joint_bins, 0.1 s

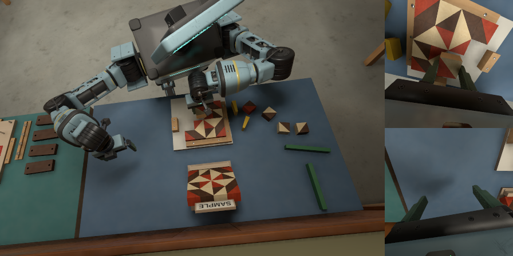R joints 142 67 -83 105 105 -112 41, 457 -382 172, -1 0 -100, 0 100 0, 110. L joints 143 15 -88 115 111 -88 -88, 359 -2 111, -1 -1 -100, -15 -99 1, 47. Torso joints 313. Base. Camera 784 -107 937, -39 5 -92, 32 94 -9

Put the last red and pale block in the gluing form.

128 128 128 128 128 128 128 255 128 123 128 126 127 128 128 87 128 128 128 128
